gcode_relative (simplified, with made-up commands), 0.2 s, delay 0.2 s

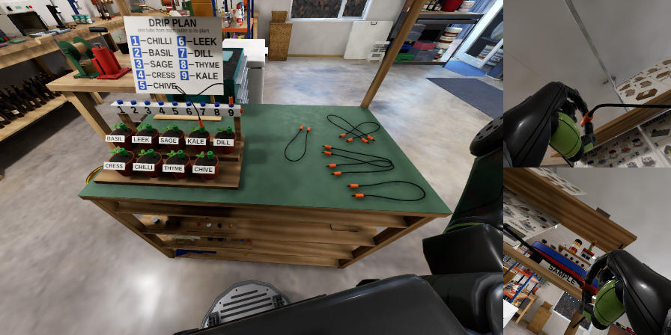R 538 -662 561, 95 -3 -30, 31 2 95, 1, tips 16 34 107, 20 55 108, 7 45 63, -10 43 56, -22 42 51. L 536 108 769, 92 -38 0, 0 0 -100, 1, tips 18 -34 107, 20 -56 108, 6 -45 63, -10 -42 56, -22 -41 51. Base. Camera 99 -19 492, 65 -14 -74, -21 -98 0

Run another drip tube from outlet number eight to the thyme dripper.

T1 G91 G1 X0.1 Y-4.0 Z-0.4 A0.0 B0.0 C0.0 S0.0
T2 G91 G1 X0.0 Y4.9 Z1.9 A0.0 B0.0 C0.0 S0.0
T2 M100 (thumb) 1.5 -0.6 0.5
